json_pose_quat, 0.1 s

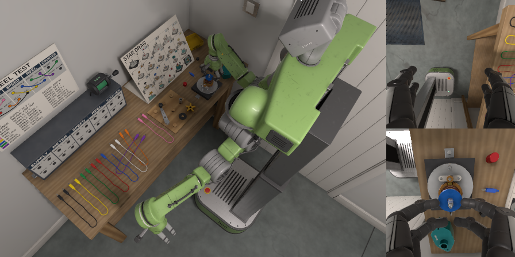R 464 -237 84, 0 0 -100, 100 0 0, 36, tips 18 -26 131, 18 25 132, -18 13 127, -18 -12 127. L 151 567 190, 1 -1 -100, 100 0 1, 126, tips 18 74 147, 18 -74 147, -18 -74 147, -18 74 147. Base. Camera -26 639 1309, 26 -39 -88, -79 -62 4
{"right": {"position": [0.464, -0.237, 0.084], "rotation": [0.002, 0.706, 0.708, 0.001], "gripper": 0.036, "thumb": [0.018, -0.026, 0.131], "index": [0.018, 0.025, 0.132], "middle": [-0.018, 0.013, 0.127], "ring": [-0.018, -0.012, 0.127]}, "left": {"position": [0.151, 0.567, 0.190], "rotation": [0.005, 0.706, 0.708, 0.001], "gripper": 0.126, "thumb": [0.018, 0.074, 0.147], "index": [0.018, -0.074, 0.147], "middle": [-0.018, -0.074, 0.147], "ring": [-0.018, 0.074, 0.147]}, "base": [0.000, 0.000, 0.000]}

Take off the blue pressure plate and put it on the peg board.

{"right": {"position": [0.464, -0.237, 0.095], "rotation": [0.001, 0.706, 0.708, 0.000], "gripper": 0.021, "thumb": [0.018, -0.020, 0.128], "index": [0.018, 0.013, 0.127], "middle": [-0.018, 0.012, 0.127]}}
